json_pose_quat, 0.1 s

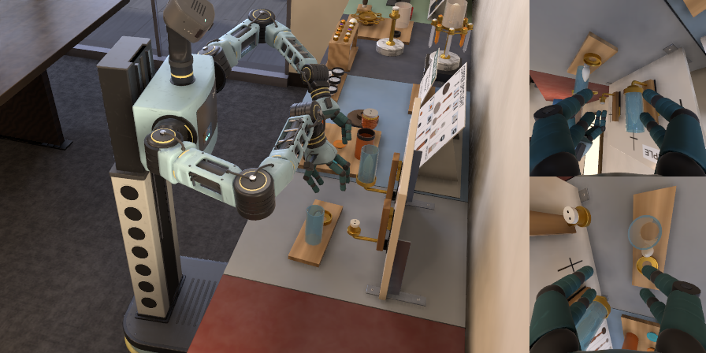R 483 -75 940, 38 -8 -92, -90 20 -38, 63, tips 18 -40 131, 19 40 131, -19 40 131, -19 -40 131. L 472 122 949, 38 -69 -61, 88 48 0, 65, tips 19 41 131, 19 -41 131, -19 -41 131, -19 40 131. Base. Camera 526 -1338 1950, -14 77 -62, 98 18 0
{"right": {"position": [0.483, -0.075, 0.940], "rotation": [0.125, -0.613, 0.766, -0.150], "gripper": 0.063, "thumb": [0.018, -0.040, 0.131], "index": [0.019, 0.040, 0.131], "middle": [-0.019, 0.040, 0.131], "ring": [-0.019, -0.040, 0.131]}, "left": {"position": [0.472, 0.122, 0.949], "rotation": [0.380, 0.457, 0.773, -0.224], "gripper": 0.065, "thumb": [0.019, 0.041, 0.131], "index": [0.019, -0.041, 0.131], "middle": [-0.019, -0.041, 0.131], "ring": [-0.019, 0.040, 0.131]}, "base": [0.000, 0.000, 0.000]}

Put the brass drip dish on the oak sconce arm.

{"right": {"position": [0.468, -0.049, 0.925], "rotation": [0.039, -0.464, 0.884, -0.037]}, "left": {"position": [0.473, 0.120, 0.950], "rotation": [0.393, 0.451, 0.767, -0.231], "gripper": 0.066, "thumb": [0.019, 0.040, 0.130]}}
